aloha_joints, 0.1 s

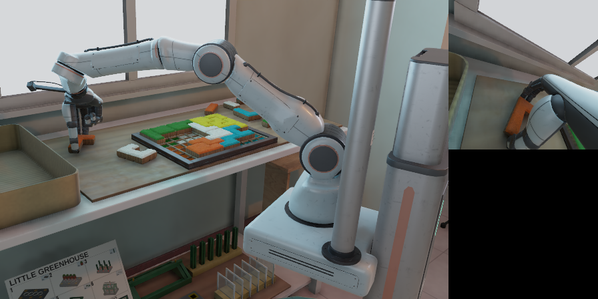R joints -18 49 54 -60 80 58, 828 128 38, -1 -1 -100, 63 -77 0, 103, tips 21 2 177, 34 125 178, 9 126 178, -14 57 94, -30 56 85. Torso joints 360. Base. Camera -276 1069 570, 47 -80 -37, -85 -52 4
[-0.316, 0.855, 0.940, -1.053, 1.392, 1.012, 0.75, 0.021, 0.002, 0.177, 0.034, 0.125, 0.178, 0.009, 0.126, 0.178, -0.014, 0.057, 0.094, -0.030, 0.056, 0.085, 0.360, 0.000, 0.000, 0.000]

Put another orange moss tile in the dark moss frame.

[-0.316, 0.852, 0.934, -1.054, 1.399, 1.004, 0.63, 0.021, 0.015, 0.177, 0.034, 0.122, 0.178, 0.009, 0.120, 0.178, -0.015, 0.058, 0.091, -0.029, 0.056, 0.082, 0.360, 0.000, 0.000, 0.000]
